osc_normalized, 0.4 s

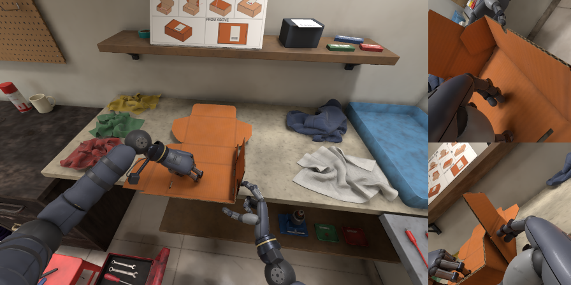R 437 -11 868, 49 87 -6, 85 -46 26, 84, tips 15 -3 124, 25 97 125, 7 96 125, -10 40 66, -22 39 60. L 513 164 838, 29 -9 -95, 12 99 -5, 44, tips 13 -21 123, 23 -79 125, 6 -82 125, -10 -41 64, -21 -39 58. Base. Head 8 44. Camera 129 11 1394, 71 10 -69, 14 -99 0

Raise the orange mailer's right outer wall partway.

[-0.087, -0.193, -0.145, 0.081, 0.129, -0.171, -0.75, 0.000, 0.000, 0.000, -0.007, -0.003, -0.006, 0.000, 0.000, 0.000, 0.000, 0.000, 0.000, 0.000, 0.000, 0.000, 0.000, 0.000, 0.000, 0.000, 0.000, 0.000, -0.16, 0.000, 0.000, 0.000, 0.000, 0.000, 0.000, 0.000, 0.000, 0.000, 0.000, 0.000, 0.000, 0.000, 0.000, 0.000, 0.000, 0.000, 0.000, 0.000, 0.000]
